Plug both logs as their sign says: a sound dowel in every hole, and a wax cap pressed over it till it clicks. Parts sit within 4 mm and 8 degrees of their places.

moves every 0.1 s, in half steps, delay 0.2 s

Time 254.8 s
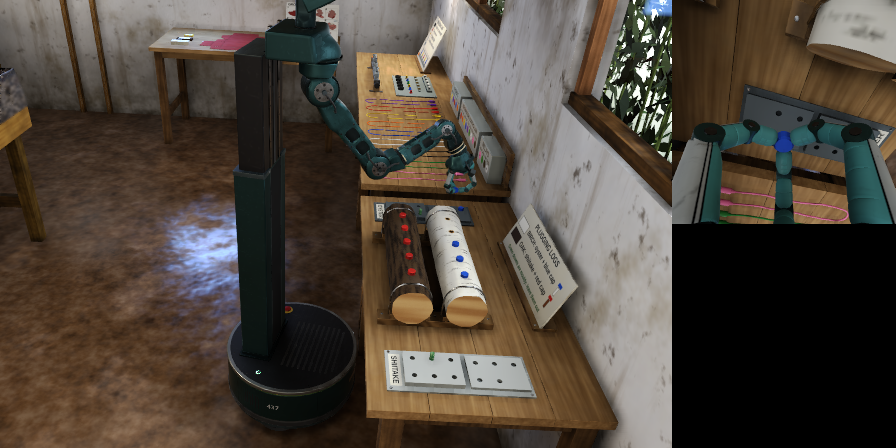C531 R615732704501600500404501527017t500483635i515508635m486508635e540705695

R476488403500522500500
R475498401500524502500
R477500401500524502500
R477500401498524500500
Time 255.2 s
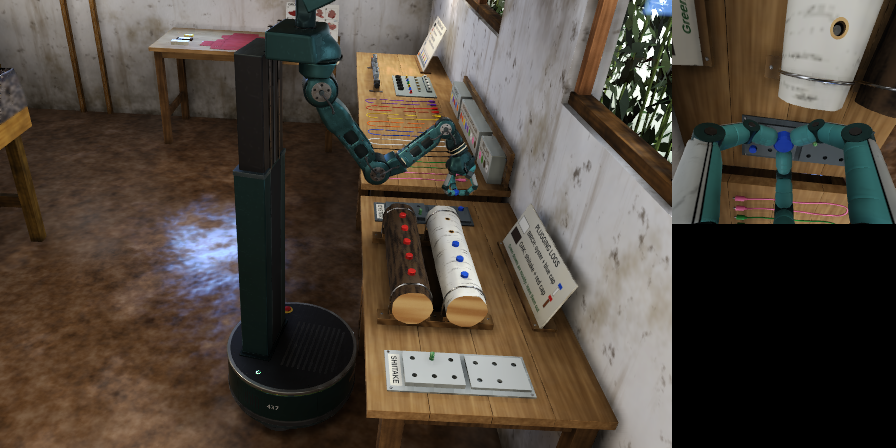C531 R610727684501600501409500542017t500483635i515508635m486508635e540706688

R477500401498524500500
R477500401500524500500
R475500401500524502500
R476502405498524502500
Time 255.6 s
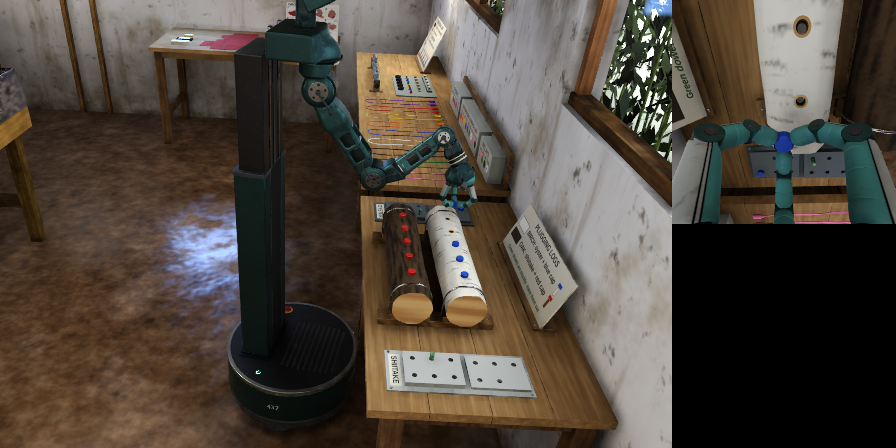C531 R605727662501600501418500558017t500483635i515508635m486508635e537708679

R478504409498524500500
R482510426498518500500
R487516450500512500500
R495514474500506500500
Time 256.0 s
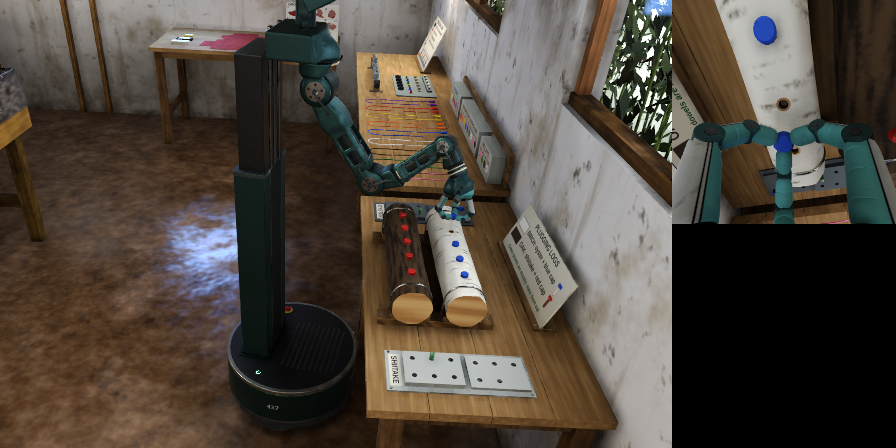C531 R601728642500600500430500571017t500483635i515508635m486508635e536707670

hold
R500502500498500500500
hold
hold
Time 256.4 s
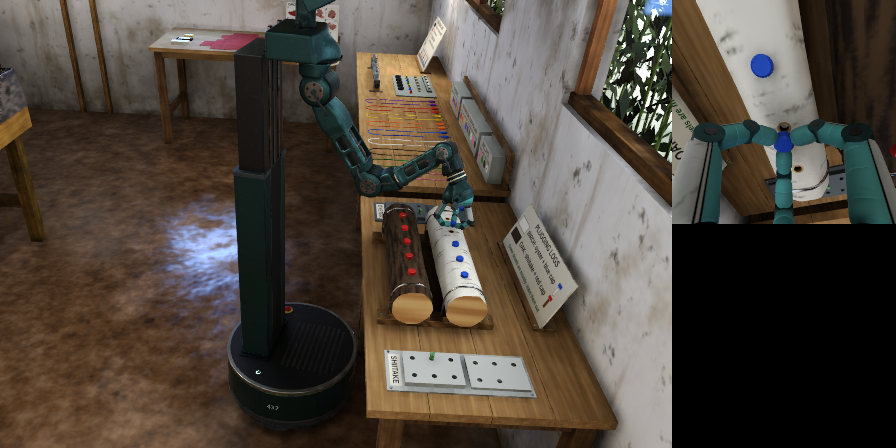C531 R599730637500600501433499574017t500483635i515508635m486508635e535708667

hold
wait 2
R500504502
R500510502
R500516500
